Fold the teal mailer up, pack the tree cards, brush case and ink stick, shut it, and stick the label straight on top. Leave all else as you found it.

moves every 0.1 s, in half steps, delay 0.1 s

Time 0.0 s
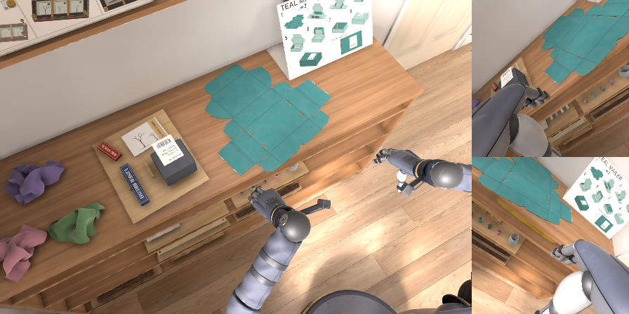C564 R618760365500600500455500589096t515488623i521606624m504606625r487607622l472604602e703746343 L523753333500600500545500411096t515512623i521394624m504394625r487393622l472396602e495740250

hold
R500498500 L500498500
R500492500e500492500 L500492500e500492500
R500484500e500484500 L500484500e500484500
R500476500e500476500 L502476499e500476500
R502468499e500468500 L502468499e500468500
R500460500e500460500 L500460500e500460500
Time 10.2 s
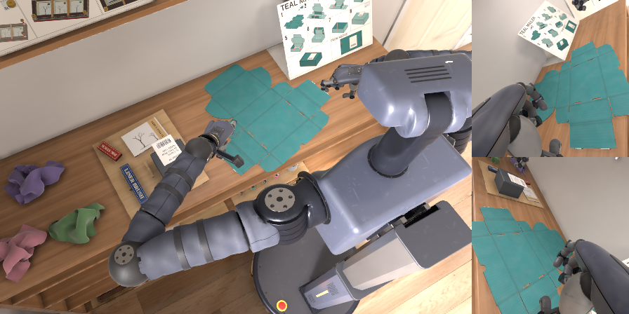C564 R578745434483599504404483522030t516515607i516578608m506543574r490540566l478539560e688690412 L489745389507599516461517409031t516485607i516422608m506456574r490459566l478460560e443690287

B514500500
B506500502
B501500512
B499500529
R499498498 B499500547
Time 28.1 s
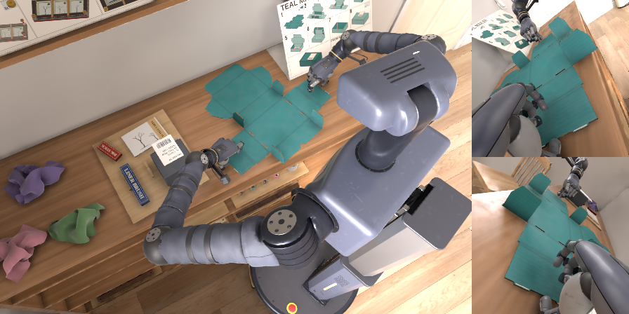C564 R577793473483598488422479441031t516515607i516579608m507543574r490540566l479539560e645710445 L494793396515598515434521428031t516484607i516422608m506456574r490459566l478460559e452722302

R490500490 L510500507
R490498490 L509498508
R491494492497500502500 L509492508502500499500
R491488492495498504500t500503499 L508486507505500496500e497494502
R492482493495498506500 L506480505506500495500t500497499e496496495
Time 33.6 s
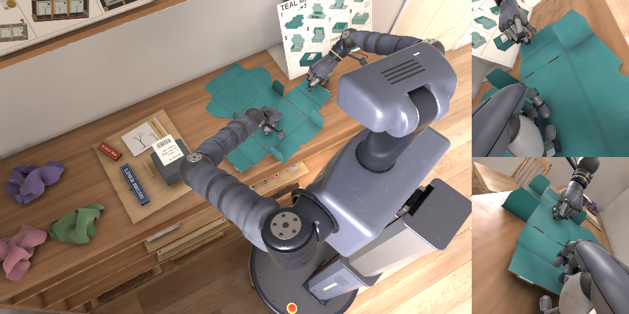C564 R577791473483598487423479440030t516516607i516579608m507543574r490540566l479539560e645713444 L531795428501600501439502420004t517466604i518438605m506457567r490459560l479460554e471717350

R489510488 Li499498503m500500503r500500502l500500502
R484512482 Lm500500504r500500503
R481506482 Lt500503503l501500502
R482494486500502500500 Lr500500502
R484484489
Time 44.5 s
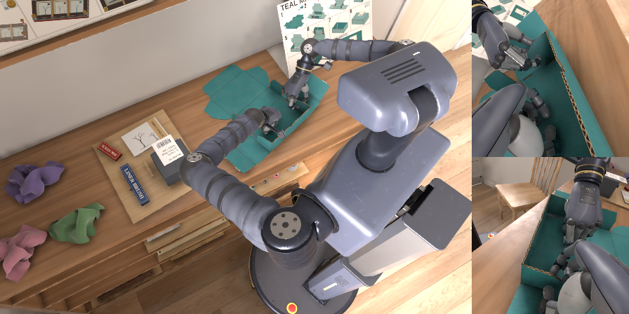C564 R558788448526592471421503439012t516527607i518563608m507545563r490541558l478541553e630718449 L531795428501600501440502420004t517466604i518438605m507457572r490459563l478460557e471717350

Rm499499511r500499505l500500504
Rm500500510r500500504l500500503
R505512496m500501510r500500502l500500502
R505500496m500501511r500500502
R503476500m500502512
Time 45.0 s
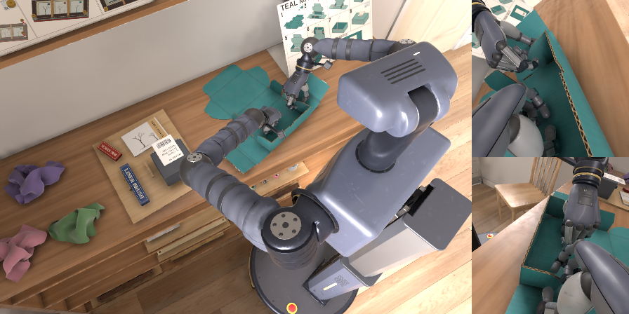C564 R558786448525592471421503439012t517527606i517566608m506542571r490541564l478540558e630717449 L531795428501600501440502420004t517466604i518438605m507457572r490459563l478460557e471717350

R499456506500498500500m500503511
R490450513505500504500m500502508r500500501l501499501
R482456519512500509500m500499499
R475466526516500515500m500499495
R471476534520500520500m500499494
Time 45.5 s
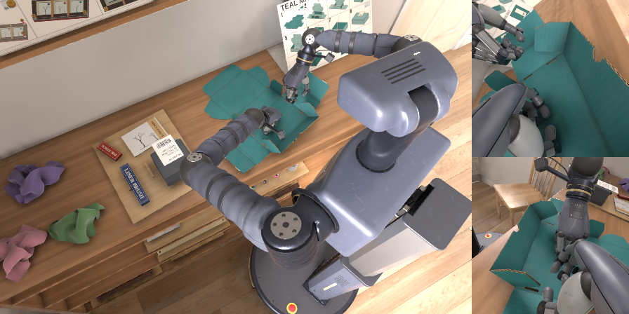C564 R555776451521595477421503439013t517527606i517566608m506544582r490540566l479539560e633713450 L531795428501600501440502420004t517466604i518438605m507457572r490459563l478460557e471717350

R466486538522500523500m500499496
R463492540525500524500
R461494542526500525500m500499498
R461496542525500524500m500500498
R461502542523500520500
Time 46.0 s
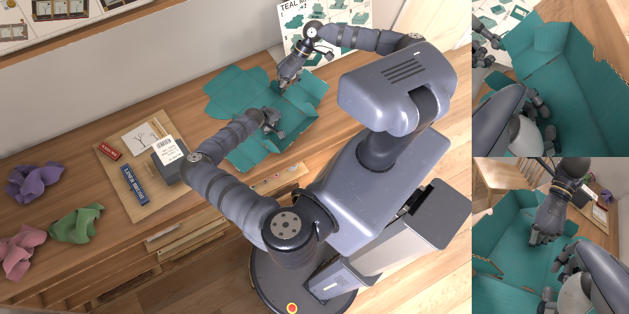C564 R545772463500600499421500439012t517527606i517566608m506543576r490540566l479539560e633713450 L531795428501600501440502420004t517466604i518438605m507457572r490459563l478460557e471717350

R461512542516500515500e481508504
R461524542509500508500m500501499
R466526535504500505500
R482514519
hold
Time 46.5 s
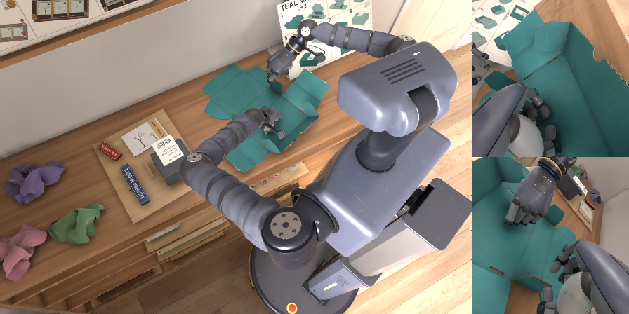C564 R535776473490599509421498439013t517527606i517566608m506544574r490540566l479539560e626716451 L531795428501600501440502420004t517466604i518438605m507457572r490459563l478460557e471717350

hold
hold
hold
hold
R501504502
hold
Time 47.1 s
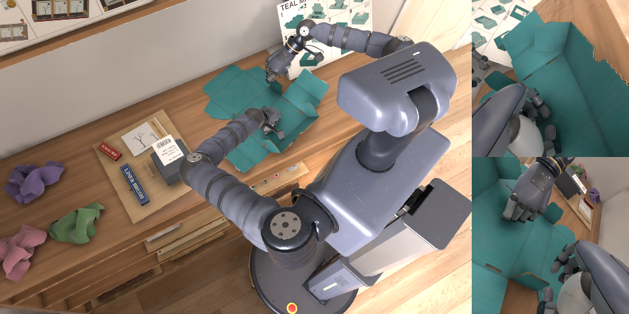C564 R536776473490599510421498439013t517527606i517566608m506544574r490540566l479539560e626716451 L531795428501600501440502420004t517466604i518438605m507457572r490459563l478460557e471717350

hold
hold
R494518502500498500500
R491536502
R490544503502496499500
R492540503502494499500
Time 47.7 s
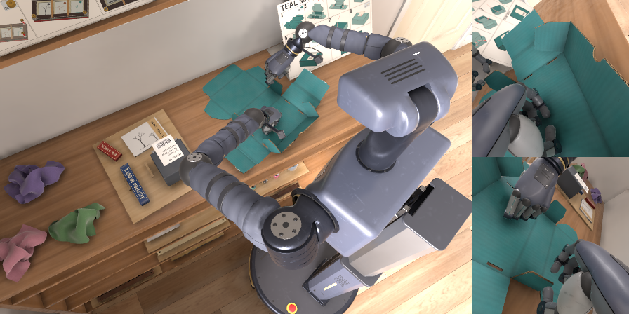C564 R535781473490599510422498438013t517527606i517566608m506544574r490540566l479539560e623719450 L531795428501600501440502420004t517466604i518438605m507457572r490459563l478460557e471717350

R496524501500496500500
R498510501
hold
hold
R500500503t500504500i500496500
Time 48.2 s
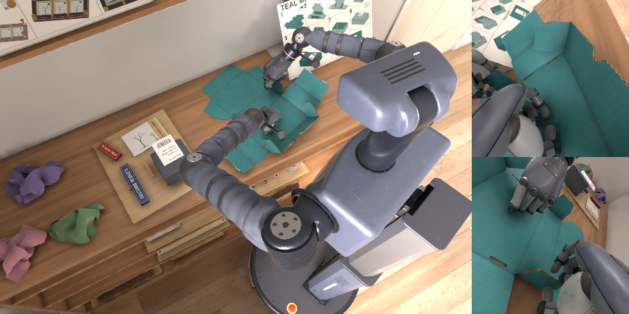C564 R534785473490599510423498436013t517527606i517566608m506544574r490540566l479539560e622721450 L531795428501600501440502420004t517466604i518438605m507457572r490459563l478460557e471717350

Rt500505500i500495500
Ri501495500
Ri501495500
Ri501495500
Rt500501500i500495500
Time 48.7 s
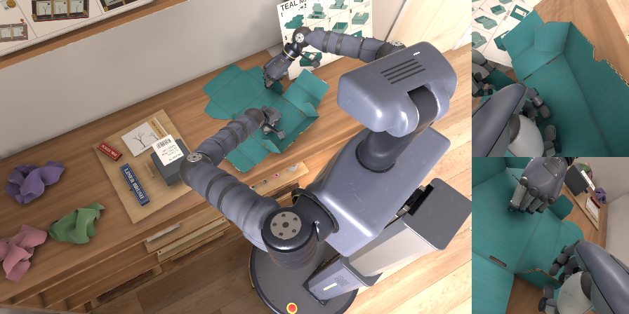C564 R534785473490599510423499436004t517533606i519559608m506544574r490540566l479539560e622721450 L531795428501600501440502420004t517466604i518438605m507457572r490459563l478460557e471717350

Rt500502500i500495500
Rt500504500i500495500
Rt500502500i501495500
Rt500500499i500499499
Rt501504497i501497497m500500498r500500498l500500498
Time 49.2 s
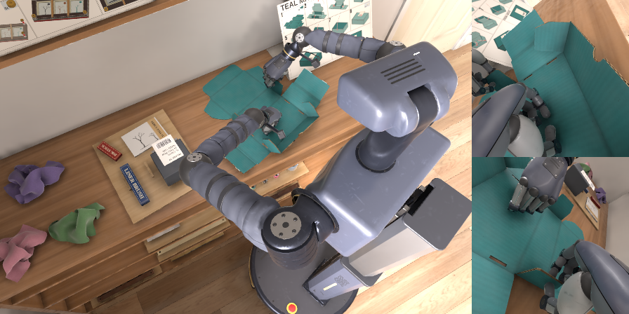C564 R534785473490599510423499436000t517534606i519553608m506544575r490540566l479539560e622721450 L531795428501600501440502420004t517466604i518438605m507457572r490459563l478460557e471717350

Rt501509495i501493494m500500497r500500497l500500497
Rt502512494i502491494m500500497
Rm500500497r500500497l501500497
R502500499501500502500t501511495i501492496m500500497r500500497
R508494491505500506500t501512494i502491495m500500497l501501498
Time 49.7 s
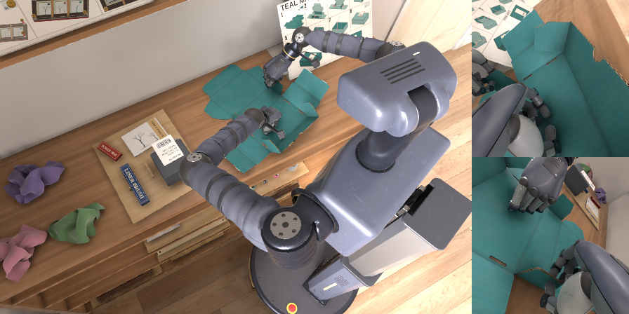C564 R534785473489599510423498436000t518536605i520551606m506545572r490540562l479539556e622721450 L531795428501600501440502420004t517466604i518438605m507457572r490459563l478460557e471717350

R520488483510500510500m500500497r500500497l500500498
R526486475511500512500t502513494i501491495m500500497l500500498
R530488473512500513500t502513493m500500497r500500497l500500498
R528492471512500513500 Lr500501501l501501501
R527496470512500513500i502490493m500500497r500501498l500501499 Lm500500501
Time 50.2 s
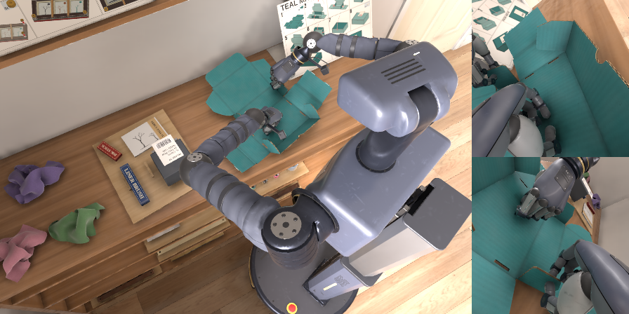C564 R539781468479595521423497436000t517537606i519550607m506546568r491540558l479539553e636716447 L532795428501600501439502421004t517467604i518439605m507457572r490459564l479460558e471717350

R527502470511500512500
R529508468511500512500t503515492i503488491m500500497l500501499
R530516470511500512500r499501499l500501499
R528526471511498512500
R527534472510498510500t504514493m500499498r499501499l500501499 Lr500500501
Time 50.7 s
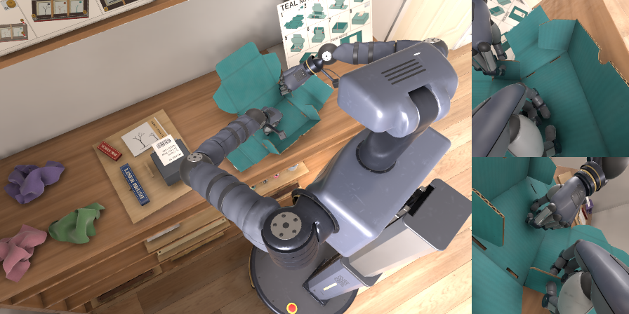C564 R546781462467589533424496436000t516537605i519551607m507546564r490541557l478541551e648710443 L532795428501600501439502421004t517466604i518438605m507457572r490460564l479461558e471717350

R525540476509500508500
R518544484506500505500
R512544489504498505500
R508544497502500503500 Lm500500501
R504542502501500502500e496514498
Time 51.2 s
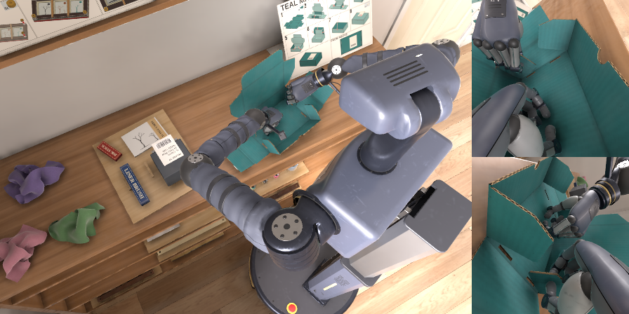C564 R550786456461584539424495435000t516536606i519551607m507546560r490542556l478542551e653709440 L531795428501600502439502421004t517466604i518438605m507457573r490460565l479461558e471717350

R499536508
hold
Rt504515493i502489493r500501500 Lm500500499r500500499
hold
L492514499
L493478498497500502500
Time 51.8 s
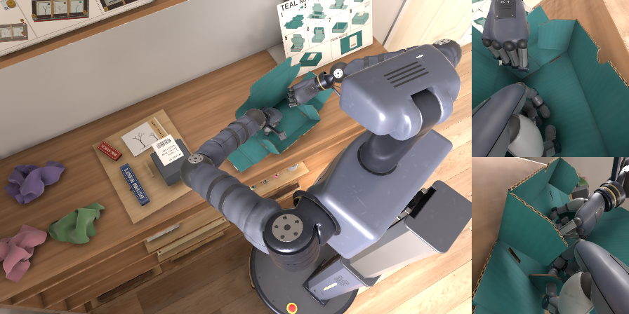C564 R551787456460583540424495435000t515536606i520550607m507546559r490543556l478542551e653708441 L531795427501600501439502420005t517467605i518437606m507457572r490460564l479461558e471717350

L492438496t500505502i499498502m500500501r500500501l500500501
L493416488504500505500t500504500i500497500m500500502r500500502
L493422470510498510500t500503500
L492442449514498515500
R498526504 L488458434519496518500
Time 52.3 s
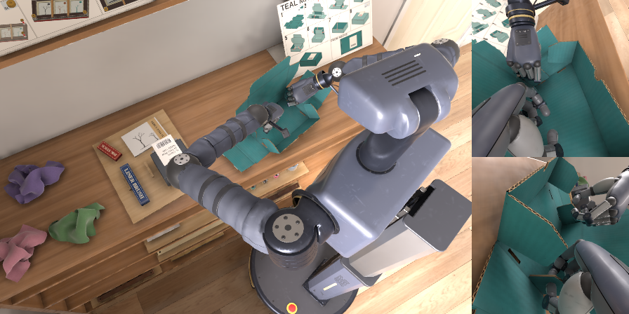C564 R550787457460583540424495435000t515536606i520550607m507546559r490543556l478542551e652709441 L529777420493599508440502420012t517472606i518433607m507457574r490460566l479461559e462709344

L486470421523496520500
L486478421524496522500
L491488452515498514500e486512461
L496498488504498505500
hold
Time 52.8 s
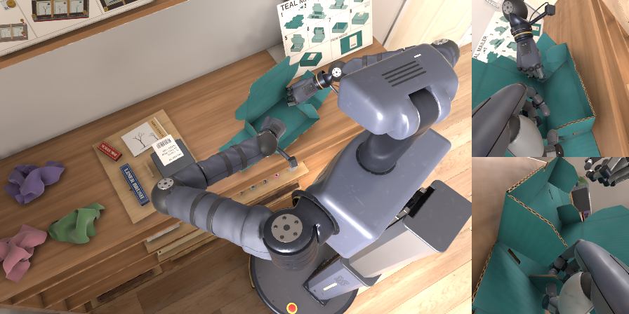C564 R550787457460583540424495435000t515536606i520550607m507546559r490543556l478542551e652709441 L526771404479595524442508419012t517472606i518433607m507457574r490460566l479461559e455712331

hold
L498504504
hold
L496504505
L496506508
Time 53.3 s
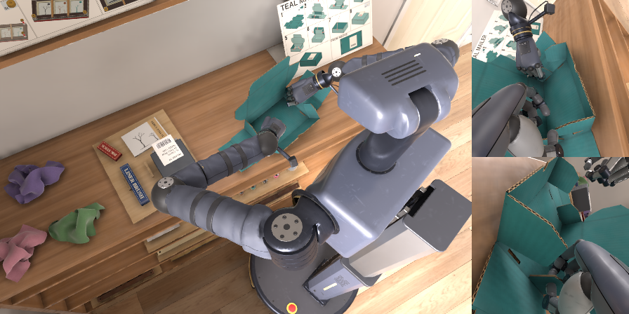C564 R550787457460583539424495435000t515536606i520550607m507546559r490543556l478542551e652709441 L526771405479595523442507419012t517472606i518433607m507457574r490460566l479461559e456712331

hold
hold
hold
L498520507500504500500
L496538508500506500500
L494546509500506500500
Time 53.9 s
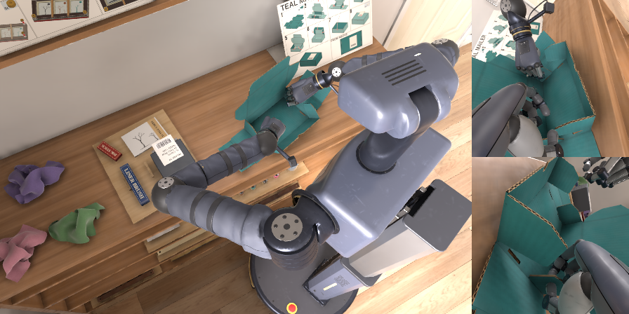C564 R550787457460583539424495435000t515536606i520550607m507546559r490543556l478542551e652709441 L526774405479595523441507420012t517472606i518433607m507457574r490460566l479461559e456714331

L494540509500506500500
L496526505
hold
hold
L499502506
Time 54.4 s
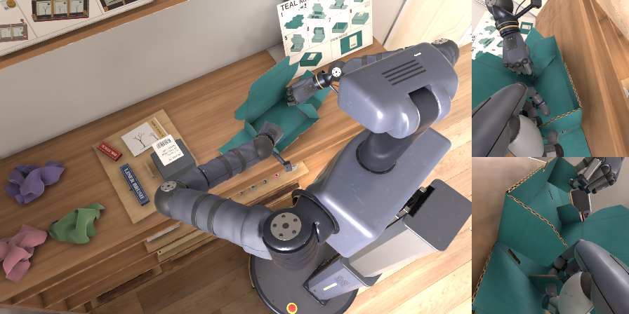C564 R550787457460583539424495435000t515536606i520550607m507546559r490543556l478542551e652709441 L525781406480595524438507422012t517472606i518433607m507457574r490460566l479461559e457717330

hold
hold
L499502506
L500500507
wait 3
Lt500495500i500505500
hold
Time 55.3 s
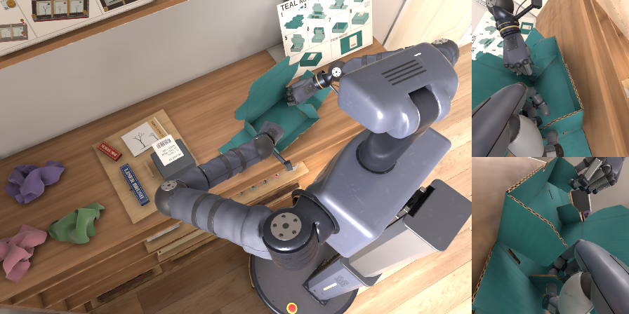C564 R550787457460583539424495435000t515536606i520550607m507546559r490543556l478542551e652709441 L526780406480595524438507422011t517472606i518434607m507457574r490460566l479461559e457716330

hold
Li500505500
hold
Lt500504500i500505500
Li500505500
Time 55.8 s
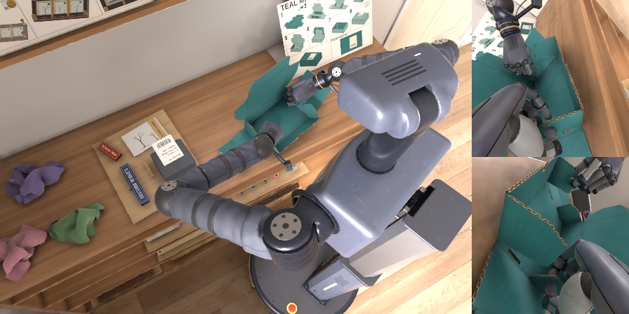C564 R550787457460583539424495435000t515536606i520550607m507546559r490543556l478542551e652709441 L526780406480595524438507422004t517468606i518441608m507457574r490460566l479461559e457716330

Li500505500
Li500505500
Lt500499500i500501500
Lt501495499i501503498m500500499r500500499
Lt500497500i500503500m499500500r499500500
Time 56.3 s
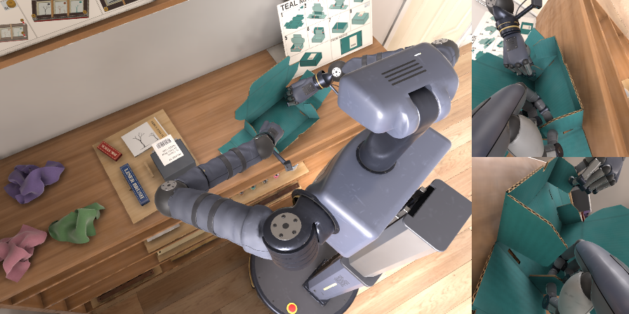C564 R550787457460583539424495435000t515536606i520550607m507546559r490543556l478542551e652709441 L526780406480595524438507422003t517470606i519446608m507457574r490460566l479461559e457716330

Lt500495500
Lt500499500i500500501
Lt501494498i501504497m500499499r500499499l500499499
Lt501490495i502508494m500500497r501500497l501500497
L493506510495500494500t501487493i502510492l501500497
L484510519490498483500i502508494m500500497r500500497l501500497
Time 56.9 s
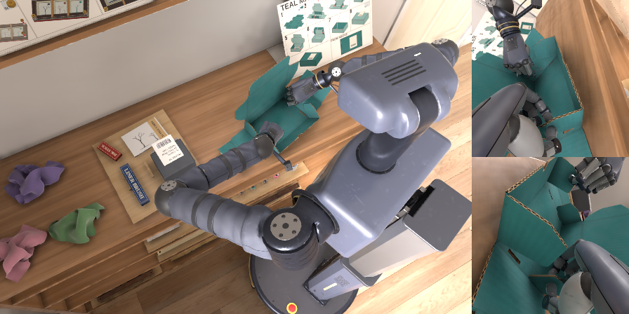C564 R550787457460583539424495435000t515536606i520550607m507546559r490543556l478542551e652709441 L526780406481595524438507422000t518465606i520451606m506456572r490460564l479461558e457716330

L478516527488496477500t501486493i502511493m500500497r500500497l501500497
L477520530486494475500i502511494m500500497r500500497
L480522527486494475500m500500497r500500497l500500498
L484524525485496476500i502511492m500500497r500500497l500500498e501468524
L487524520480496477500e505456536
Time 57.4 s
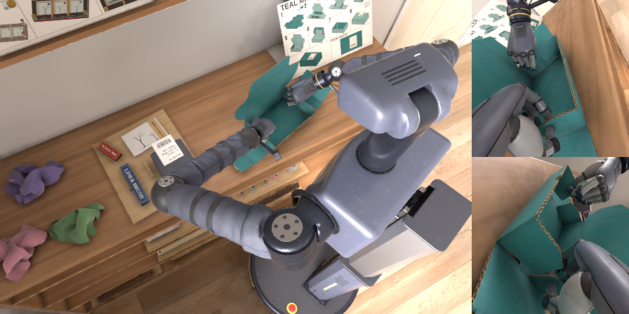C564 R550787457460583539424495435000t515536606i520550607m507546559r490543556l478542551e652709441 L521784411500599512443510418000t516464606i520450607m506456568r491460560l479461554e455709333

L489522516478496477500m500500497r499499498l500499498e508458537
L490518513481496482500e509474528
L494512509490496490500t503487494i502512491m500500497e505490514
L498508507m500499498r500499499l500499499e504496509
Le502502503
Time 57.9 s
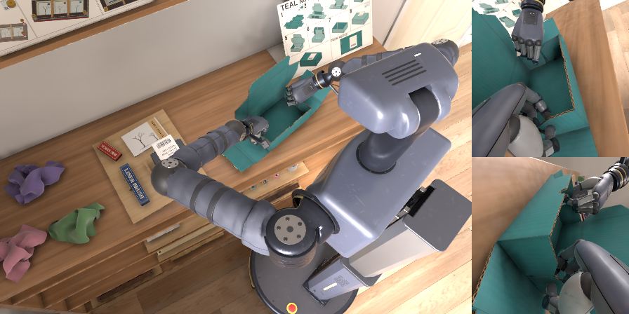C564 R550787457460583539424495435000t515536606i520550607m507546560r490543556l478542551e652709441 L520786413515599499447507416000t516465606i520450608m506456564r490459557l479460551e457702340

hold
Lr500499499l500499500
R499504506500500500500
hold
R496506505
